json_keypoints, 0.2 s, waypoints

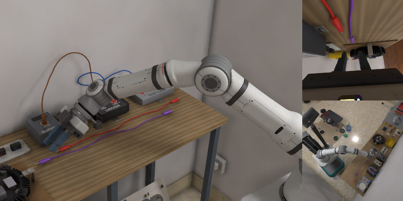R 566 637 61, -5 81 -58, -100 -7 -1, 30. Camera -402 916 850, 70 -47 -54, -54 -84 4
{"arm": {"points": [571.6, 538.9, 130.7, 590.5, 638.4, 61.6, 540.9, 635.0, 61.1]}}

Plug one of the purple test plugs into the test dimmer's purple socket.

{"arm": {"points": [570.9, 543.9, 117.0, 589.6, 643.9, 48.7, 540.0, 640.6, 48.4]}}
